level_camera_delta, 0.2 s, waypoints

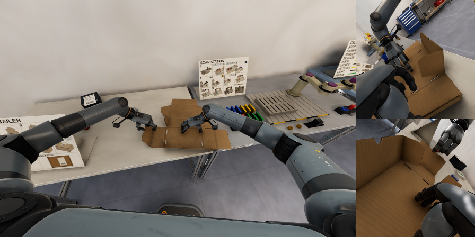R 89 650 446, -4 100 2, -100 -4 5, 96, tips 17 -10 122, 29 106 123, 6 107 125, -18 107 121. L -179 591 417, 12 99 0, -99 12 -4, 28, tips 17 -15 108, 27 -77 109, 6 -44 75, -13 -40 67. Base. Head 4 50. Camera 667, 0 76 65, 100 0 0

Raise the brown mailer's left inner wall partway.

R500514499498500497500t502501500i500500500m500504500r500500500 L502506503499500499500t499500500i500500500m500500500r500500500
